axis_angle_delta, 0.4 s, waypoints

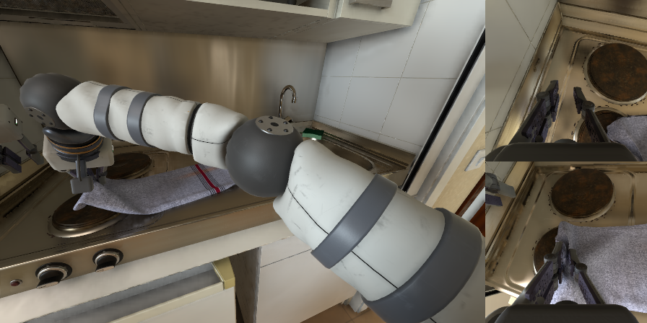R 559 178 983, 55 28 -79, 24 -95 -17, 8. L 650 337 1015, 55 16 -82, 27 -96 -1, 26. Camera 133 -30 1197, 84 -29 -45, -33 -94 0

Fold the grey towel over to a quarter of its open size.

right position: -0.2 0.9 7.5; rotation: 0.27 -0.96 0.00 8.5; gripper: 0.5
left position: 0.0 0.0 0.0
